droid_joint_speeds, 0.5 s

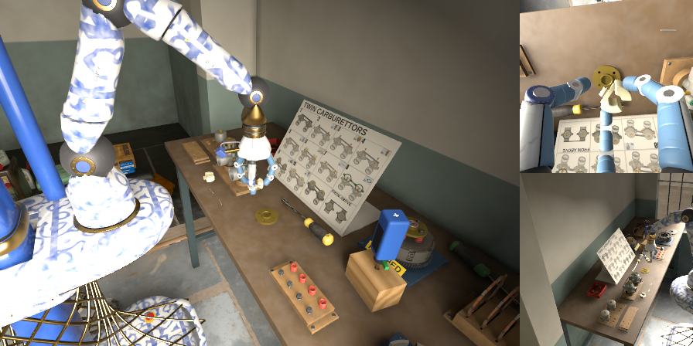R joints 15 15 -4 116 1 49 -73, 432 -130 976, 1 -1 -100, 60 80 0, 49, tips 0 -31 146, 28 16 147, -29 17 147. Torso joints 536. Base. Camera 110 -699 1410, 44 73 -52, 86 -50 2

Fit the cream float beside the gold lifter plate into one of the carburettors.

[-0.54, -0.20, 0.13, 0.02, -0.04, 0.17, 1.50, 0.77, 0.000, 0.000, 0.000, -0.003, -0.001, -0.002, 0.005, -0.001, -0.002, 0.000, 0.000, 0.000, 0.000]
